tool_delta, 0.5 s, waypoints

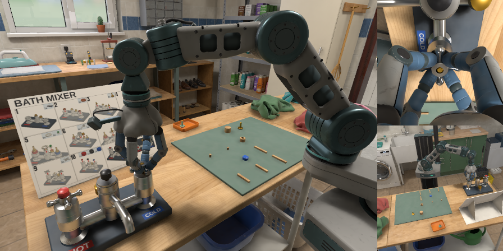R -113 326 485, 0 100 0, 15 0 99, 19, tips 0 -19 156, 18 0 157, 0 19 157, -20 0 157. Base. Camera 478, 1 41 91, 100 -2 0

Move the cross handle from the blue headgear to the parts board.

R485546467500500500486t500509495i482500491m500482491r517500491 B500500500
